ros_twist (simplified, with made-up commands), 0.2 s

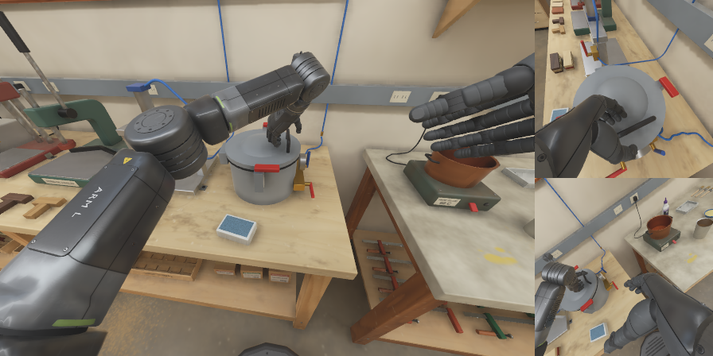R 324 -146 427, 35 73 -59, 68 -63 -38, 96, tips 15 -12 123, 21 106 124, 4 106 125, -13 107 122, -28 104 102. L 656 22 246, 52 -32 -79, -4 -93 36, 53, tips 15 -13 124, 21 -81 126, 4 -81 125, -12 -81 122, -28 -84 109. Camera 102 10 506, 76 11 -63, 14 -99 -1

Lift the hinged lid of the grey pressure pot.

right_twist: {linear: {x: 0.000, y: 0.000, z: 0.000}, angular: {x: 0.00, y: 0.00, z: 0.00}}
right_gripper: {position: 0.096}
right_thumb: {thumb_x: 0.000, thumb_y: 0.000, thumb_z: 0.000}
right_index: {index_x: 0.000, index_y: 0.000, index_z: 0.000}
right_middle: {middle_x: 0.000, middle_y: 0.000, middle_z: 0.000}
right_ring: {ring_x: 0.000, ring_y: 0.000, ring_z: 0.000}
right_little: {little_x: 0.000, little_y: 0.000, little_z: 0.000}
left_twist: {linear: {x: 0.028, y: -0.019, z: -0.068}, angular: {x: 0.00, y: 0.00, z: 0.00}}
left_gripper: {position: 0.036}
left_thumb: {thumb_x: 0.000, thumb_y: -0.023, thumb_z: 0.000}
left_index: {index_x: 0.000, index_y: 0.018, index_z: 0.000}
left_middle: {middle_x: 0.000, middle_y: 0.019, middle_z: 0.000}
left_ring: {ring_x: 0.000, ring_y: 0.019, ring_z: 0.000}
left_little: {little_x: 0.000, little_y: 0.018, little_z: -0.001}
